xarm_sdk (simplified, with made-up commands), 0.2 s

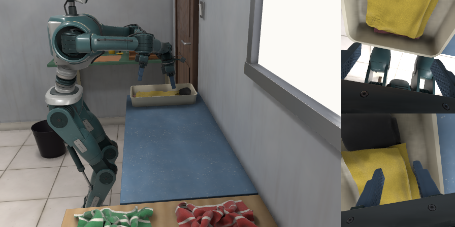R 523 31 899, 19 0 -98, -2 -100 0, 46. L 342 73 950, -25 0 -97, -3 -100 0, 110. Base. Camera 304 -1736 1428, 11 92 -37, 99 -12 -2
right.set_servo_cartesian([522.6, 31.2, 899.0, 180.0, -11.1, -1.3])
right.set_gripper_position(359)
left.set_servo_cartesian([341.6, 72.8, 949.9, 179.7, 14.4, -1.8])
left.set_gripper_position(850)
base.move(0.0, 0.0, 0.0)

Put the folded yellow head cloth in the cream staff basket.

right.set_servo_cartesian([516.9, 28.3, 889.3, 180.3, -13.7, -1.0])
right.set_gripper_position(278)
left.set_servo_cartesian([344.9, 73.0, 951.7, 179.6, 14.7, -1.4])
